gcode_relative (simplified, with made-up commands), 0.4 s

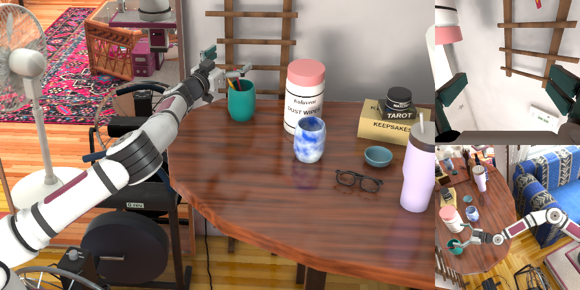R 1087 -486 249, 83 -55 7, 55 84 3, 120. Camera -397 -597 1058, 79 9 -61, 9 -100 -2

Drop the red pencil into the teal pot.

G91 G1 X-3.5 Y1.3 Z2.7
